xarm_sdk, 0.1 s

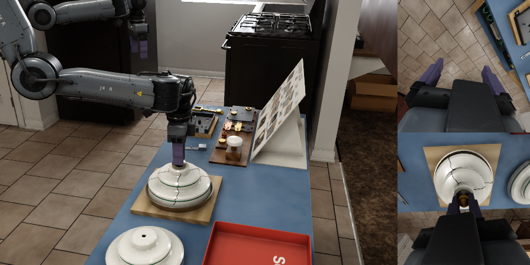R 451 -374 133, 0 0 -100, -55 -83 0, 25. L 589 271 266, 0 0 -100, 0 -100 0, 94. Base. Camera 46 -1206 684, 44 78 -45, 87 -49 1
right.set_servo_cartesian([451.4, -373.8, 133.4, 180.0, 0.2, -33.5])
right.set_gripper_position(222)
left.set_servo_cartesian([588.8, 270.6, 265.5, 180.0, 0.0, 0.0])
left.set_gripper_position(850)
base.move(0.0, 0.0, 0.0)

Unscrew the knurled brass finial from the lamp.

right.set_servo_cartesian([451.4, -373.9, 133.4, 180.0, 0.2, -31.5])
right.set_gripper_position(2)
